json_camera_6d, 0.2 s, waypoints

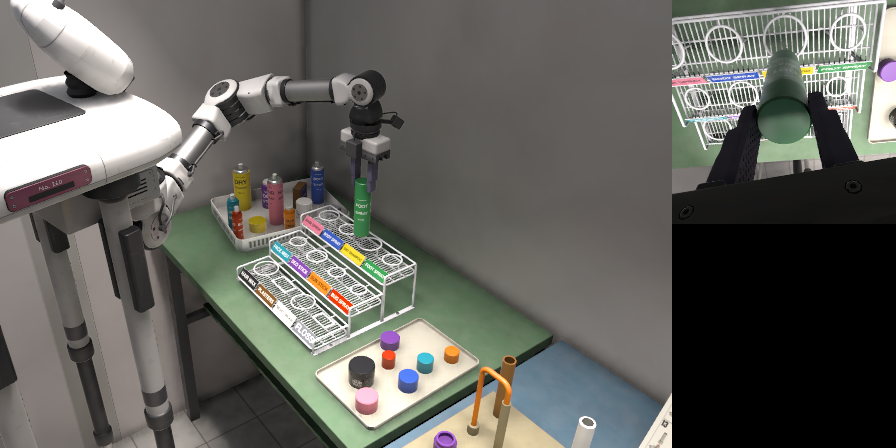R 63 -94 1462, -1 87 50, 69 37 -62, 37. Base. Camera 958, 1 -86 -51
{"arm": {"position": [0.063, -0.094, 1.462], "rotation": [0.722, -0.340, 0.602, 0.692, 0.368, -0.622], "gripper": 0.037}, "base": [0.000, 0.000, 0.000]}

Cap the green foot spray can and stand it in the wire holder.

{"arm": {"position": [0.127, -0.056, 1.420], "rotation": [0.733, -0.342, 0.588, 0.680, 0.371, -0.632], "gripper": 0.025}, "base": [0.000, 0.000, 0.000]}
